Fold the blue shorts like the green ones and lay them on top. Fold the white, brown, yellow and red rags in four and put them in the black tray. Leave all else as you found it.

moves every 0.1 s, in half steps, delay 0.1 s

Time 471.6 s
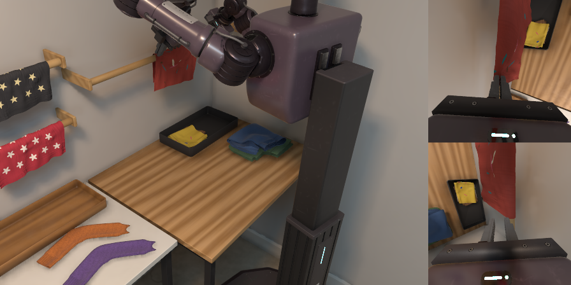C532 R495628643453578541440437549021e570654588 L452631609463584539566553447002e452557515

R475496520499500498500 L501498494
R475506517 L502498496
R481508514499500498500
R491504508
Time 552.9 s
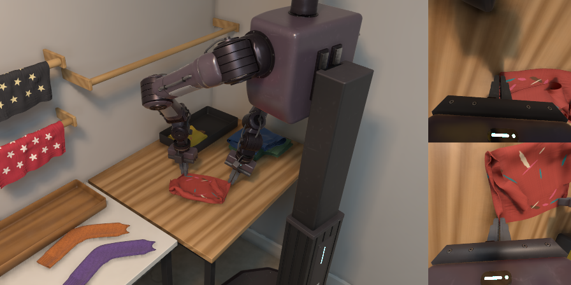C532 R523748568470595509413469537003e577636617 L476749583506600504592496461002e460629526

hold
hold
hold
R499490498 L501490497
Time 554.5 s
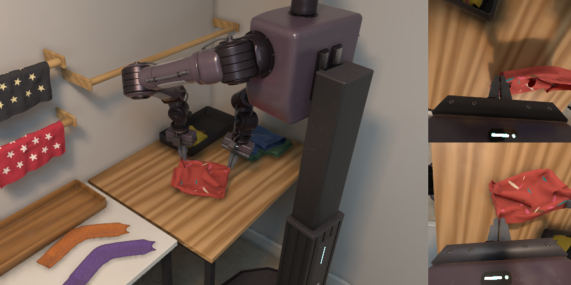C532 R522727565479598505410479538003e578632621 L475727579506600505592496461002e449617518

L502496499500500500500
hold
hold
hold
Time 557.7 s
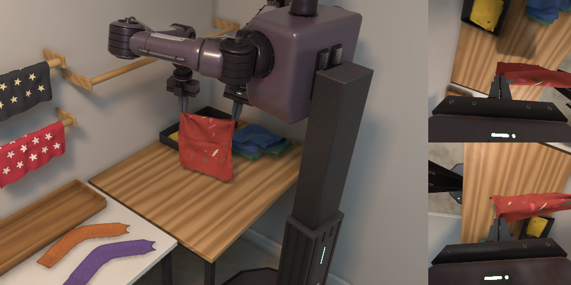C532 R523675568486599502409486539003e565585628 L476675583499600508592504461002e444585515

hold
hold
R502498499
hold
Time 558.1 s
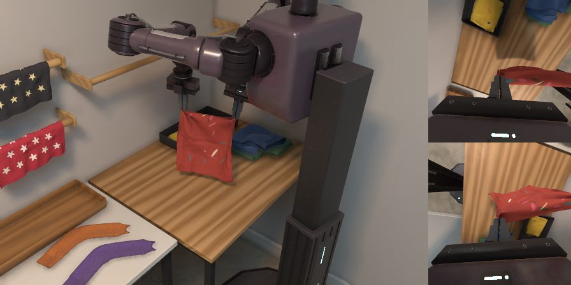C532 R523674568486599502409486539003e565584628 L476674583500600508592503461002e444583515

hold
hold
hold
hold
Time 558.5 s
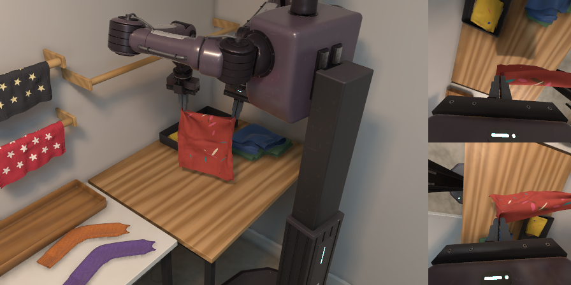C532 R523674568486599502409486539003e565584628 L476674583500600508592503461002e444583515

hold
hold
hold
hold
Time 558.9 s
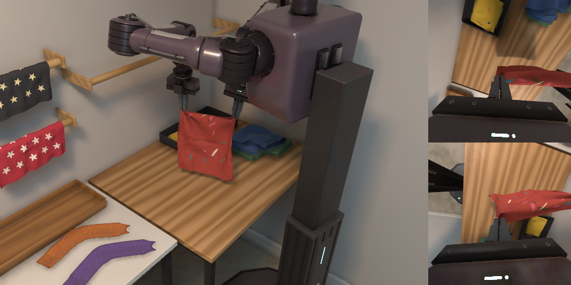C532 R523674568486599502409486539003e565584628 L476674583500600508592503461002e444583515

hold
hold
hold
hold
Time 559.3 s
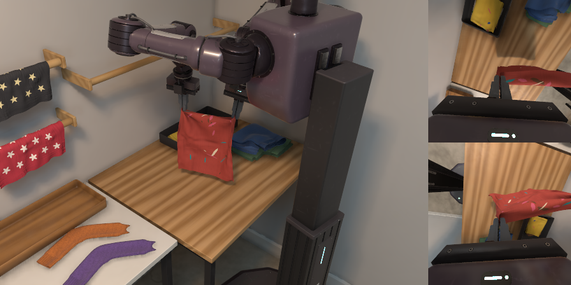C532 R523674568486599502409486539003e565584628 L476674583500600508592503461002e444583515

hold
hold
hold
hold
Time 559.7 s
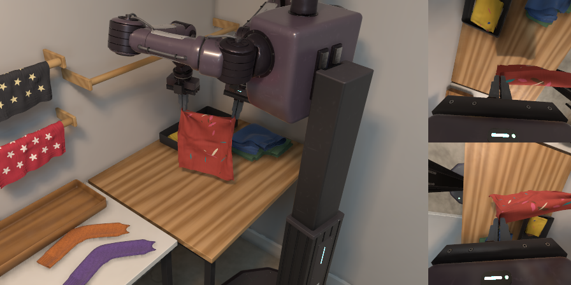C532 R523674568486599502409486539003e565584628 L476674583500600508592503461002e444583515

hold
hold
hold
hold
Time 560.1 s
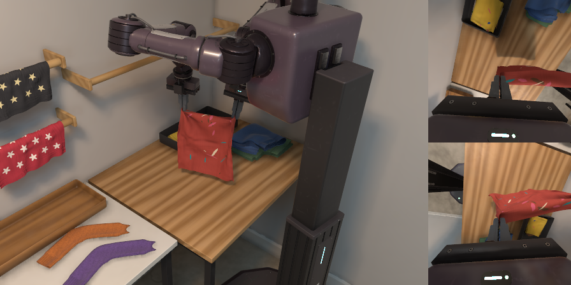C532 R523674568486599502409486539003e565584628 L476674583500600508592503461002e444583515

R504506502e502496499 L508504509
R507514507e504490500 L512514519
R508524509e501492497 L512526523
R506534506500498500500e496506498 L511534521
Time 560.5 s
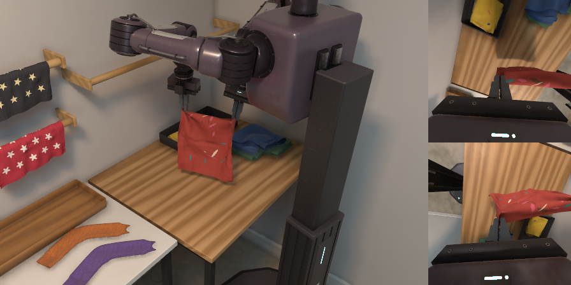C532 R524676569486599502409486539003e565582628 L477676585500600508592503461002e445584518

R502542499 L508542514
R498546489 L503546501
R494542478499500498500 L498542485
R491538470500500496500 L493536474
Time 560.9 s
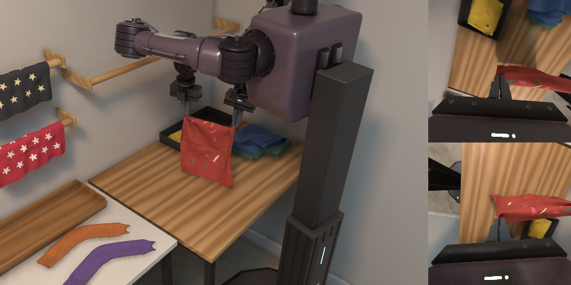C532 R524685569486599502409486538003e563586627 L478685588500600507592503461002e446589522

R487534463 L487532463
R488532461498500497500 L484532458
R488532461 L487532459
R488532465 L490532464
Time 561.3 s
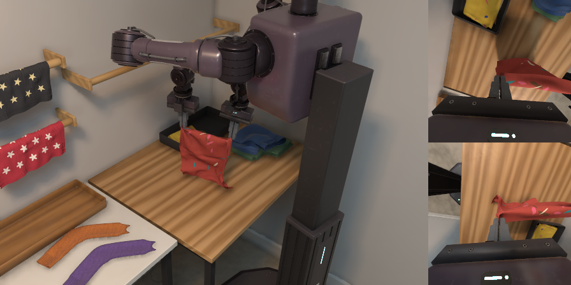C532 R521693562489599501408489538003e555593621 L475693581500600508592503461002e444593517

R489532467 L491534466e494510478
R491534466 L489534467e496508482
R491532466 L487530468
R489532467 L488530465
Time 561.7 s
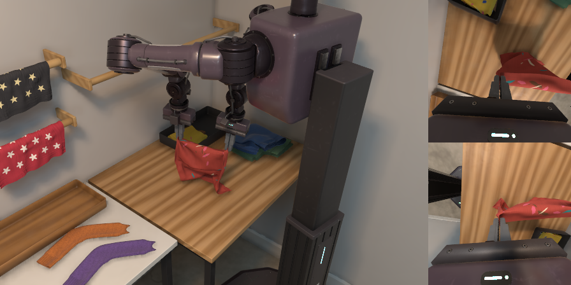C532 R518701554489599501408490538003e549600615 L472701573500600508592503462002e442595511

R488532465 L489532462
R490532464 L490532464
R490530464499500498500 L488532465
R488530465e492540472 L488532465
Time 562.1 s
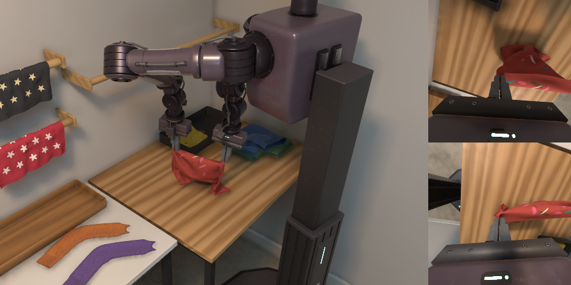C532 R514708546490599501408490538003e544607608 L469708565500600508592503461002e441598505

R488532465499500498500e501558471 L488530465
R488530465499500498500e503554470 L488530465
R490526469499500498500e498538471 L490526469
R492522472e500532474 L492522472
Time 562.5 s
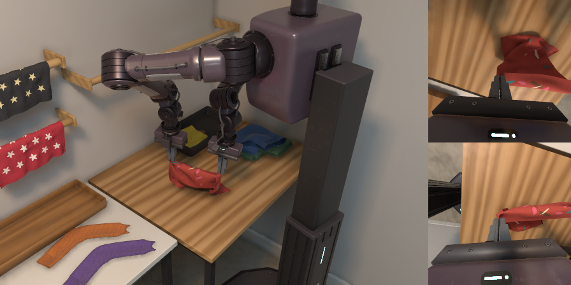C532 R511715538491600500408492538003e543617601 L466716558500600508592503461002e441601499

R494516478e502528480 L494516478
R496510486500500500500e504522488 L496510486
R500506493
L502500499
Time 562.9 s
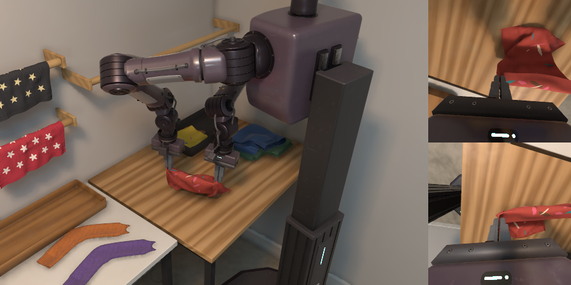C532 R509720533492600500408493538003e543623596 L464720553500600508592503461002e441602495

hold
hold
hold
hold
hold
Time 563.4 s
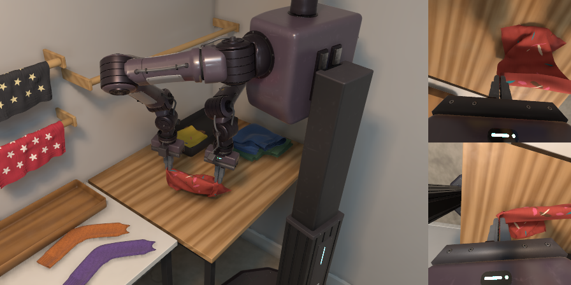C532 R509720533492600500408493538003e543624595 L463720553500600508592503461002e441602495

L504496500
hold
hold
hold
R504486502 L503486501
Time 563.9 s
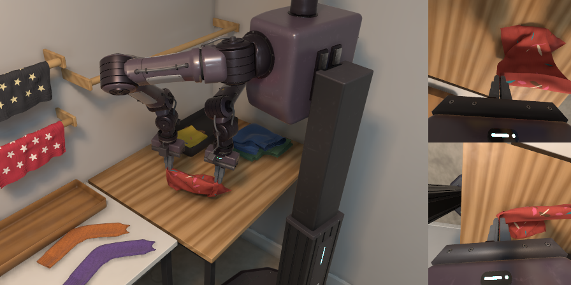C532 R509720533492600500408493538003e543624595 L464720553500600508592503461002e441602495

R505472504 L504474502
R507460507497502499500 L504460507
R509450511 L508450509500502500500
R509446515500500500500 L509444515
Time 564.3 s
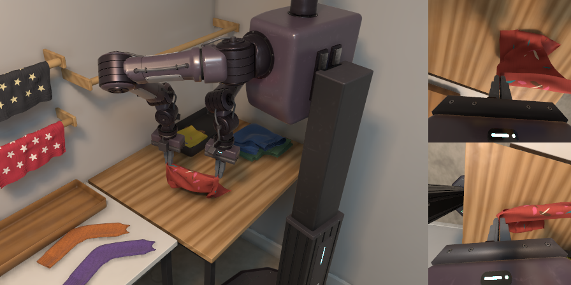C532 R509713534493600499408494539003e544622598 L464713554500600508592503461002e440600494

R509446518501500502500e495458522 L509446518e498474508
R511448521502500503500e492444526 L511448521e499474514
R515450524502500503500e495440526 L515450524
R515452528e500440526 L514452527
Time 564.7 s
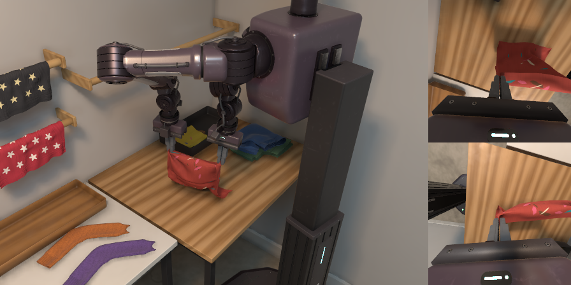C532 R511701539491600500408491539003e543613603 L466702558500600508592503461002e440594494

R516454530502500503500e502436527 L516452530
R517458532e508438528 L517456532
R518460533502500503500e514448527 L517458534
R517464532e517450527 L517464532
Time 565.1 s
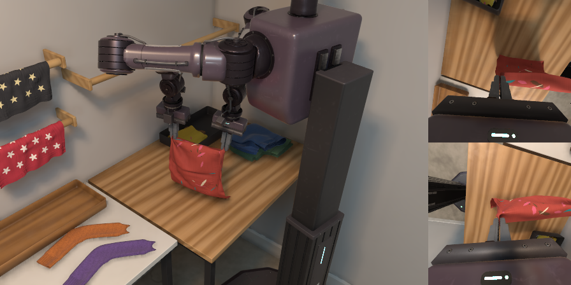C532 R514692546488599501409489539003e544599609 L469692565500600508592503461002e440590499

R515470528499500503500e516452523 L516470530e500492519
R512480523501500502500e515468517 L512478523e504492526
R509486515501500502500e510484513 L509486515
L507492507
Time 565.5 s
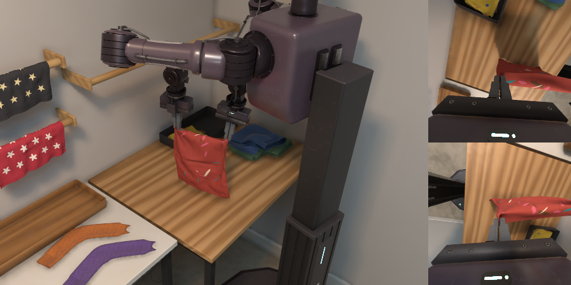C532 R517686552486599502409487539003e547590614 L471686571500600508592503461002e441588504

hold
R502498499
hold
hold
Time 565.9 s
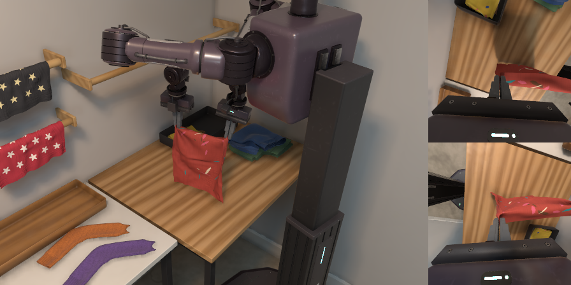C532 R517685552486599502409487539003e548589615 L471685571500600508592503461002e441587506

hold
R506500501
L504500502
hold
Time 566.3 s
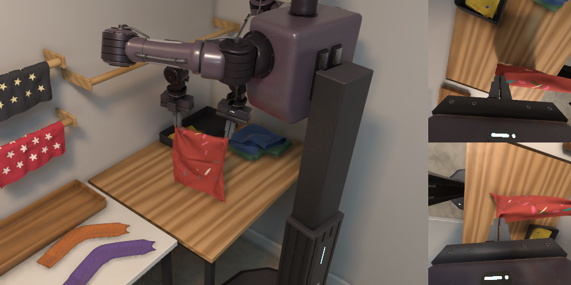C532 R517685553486599502409487539003e548589615 L471686571500600508592503461002e441587506

R503498501
hold
L503498498
hold
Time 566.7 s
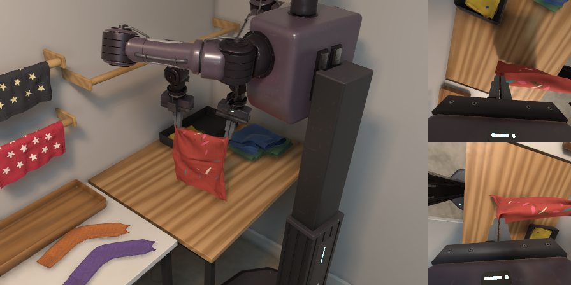C532 R517685553486599502409487539003e548589615 L472686572500600508592503461002e441587506

hold
hold
hold
hold
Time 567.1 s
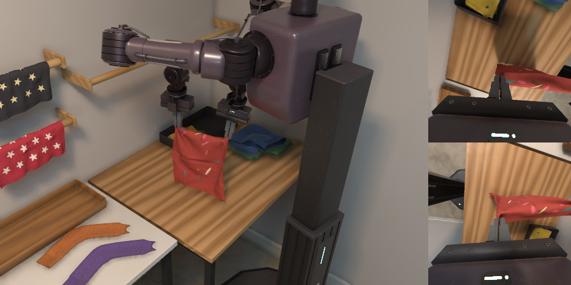C532 R517685553486599502409487539003e548589615 L472686571500600508592503461002e441587506

hold
hold
hold
hold
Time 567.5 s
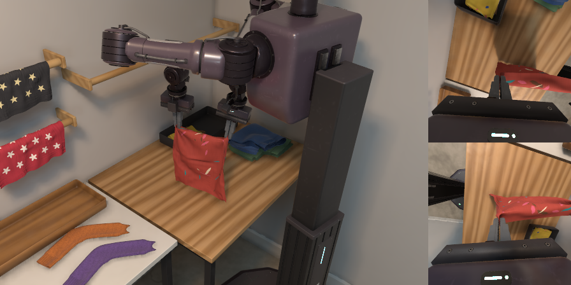C532 R517685553486599502409487539003e548589615 L472686572500600508592503461002e441587506

hold
hold
hold
hold
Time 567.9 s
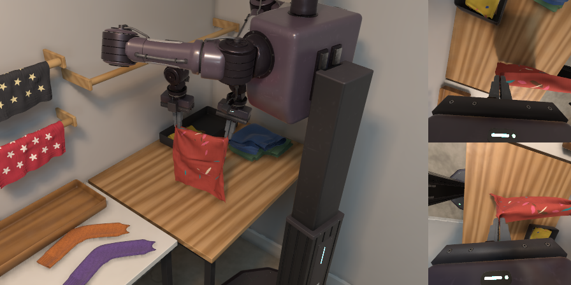C532 R517685553486599502409487539003e548589615 L472686572500600508592503461002e441587506

hold
hold
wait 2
R506492506 L506490506
R511484514 L509482515
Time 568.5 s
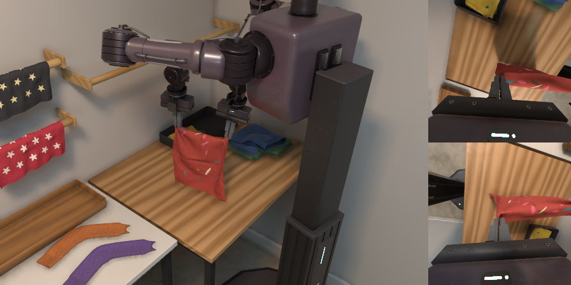C532 R517685553486599502409487539003e548589615 L472686572500600508592503461002e441587506

R515476524 L514476527
R517476532501500502500 L518474533
R519482538 L520478537499498503500
R519488538 L519486538
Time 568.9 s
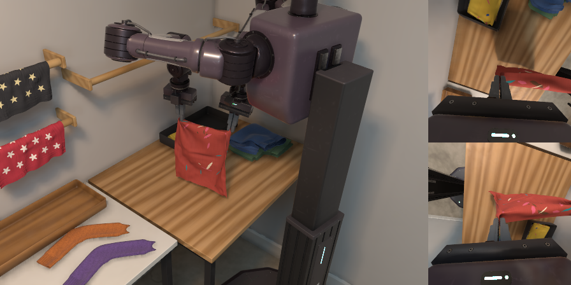C532 R520681559485599502409486539003e553586620 L474681578500600508592503461002e442586511

R520490540 L518490541
R521492541 L521492541
R522494543 L522494543
R523496545 L522494543
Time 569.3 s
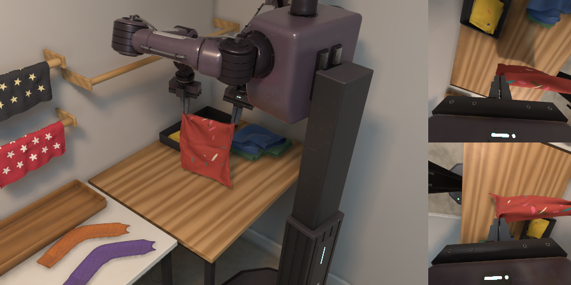C532 R524679568485599502409486539003e562583626 L478679587499600508592504462002e445585520

R523498545 L522496543e524494546
R522500543e551490522 L522500543
R521508541 L521508541
R517516534 L518514536
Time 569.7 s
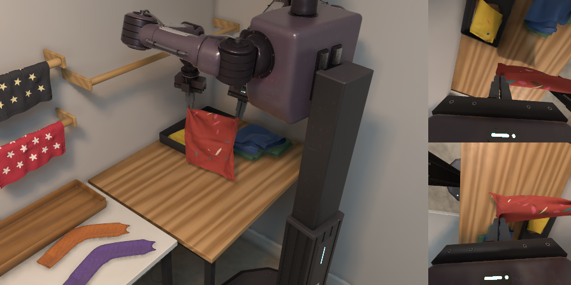C532 R528679578485599502409486539003e574582632 L483679597499600507592504461002e450584530

R504522507 L505522509
R492522479 L491524477
R485520460 L484520458
R481514453501500497500 L481514453502500499500
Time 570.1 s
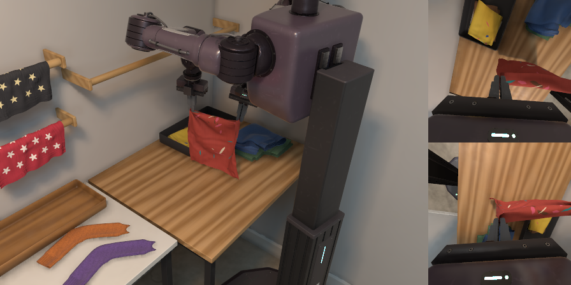C532 R529684579485599502409486539003e576584633 L483684598498600507592504462002e452587533

R482510452 L482510452
R483510454499500498500 L483510454
R485512457 L485512457
R488514461 L488514461
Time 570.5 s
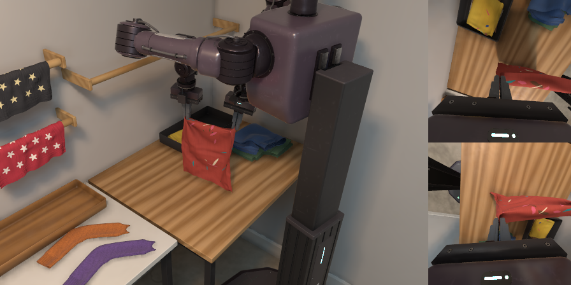C532 R524687569487599502409488539003e565588628 L478687588499600508592504462002e447588524

R486518462499500498500 L489518462
R486524462e463516474 L486524462
R489526462 L486526462
R490526464 L487526463
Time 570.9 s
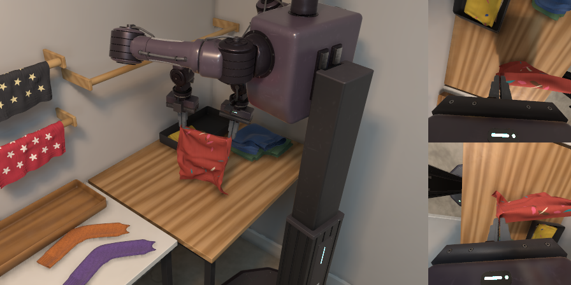C532 R520692560488599501409489539003e555592622 L475692579499600508592504462002e444590516

R490528464499500498500 L488526465
R488528465 L491528466
R489526467498498501500 L491528466
R489528467497498502500 L488526465e494504475
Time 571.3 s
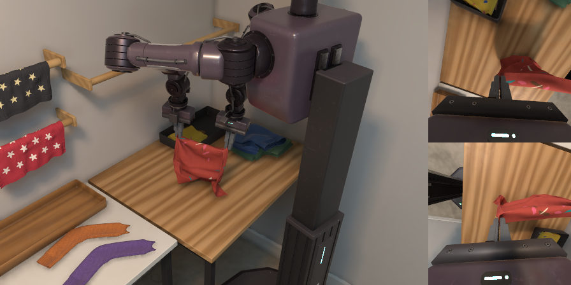C532 R517698552489599501408490539003e549598615 L472698571499600508592504461002e442593509

R489528467497500502500 L489526467
R491528466 L489528467
R490528464498500501500 L488528465
R488528465497500502500 L488528465
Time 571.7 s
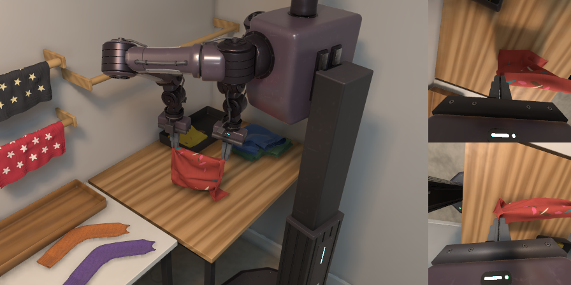C532 R514705545488599499408490539003e545604609 L468705564499600508592504462002e441595503

R489528467497500502500 L491528466
R489528467497500502500e495532477 L489528467
R490528469e502544480 L489528467
R492528468497498502500e506550480 L490528469
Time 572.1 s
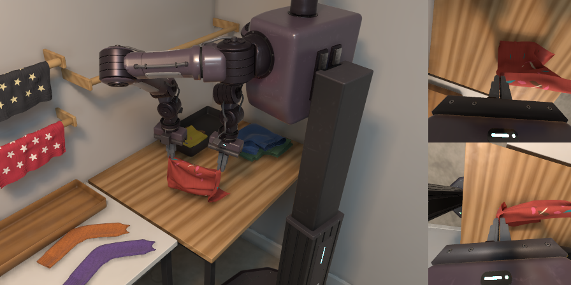C532 R510711537487599497408489539003e542610604 L465711556499600508592504461002e440597497

R491526470e510550482 L491526470
R491522475498500501500e511546484 L491522475e502514480
R496516482498500501500e510536487 L496516482e502516480
R497510488e507524493 L497510488e502514485
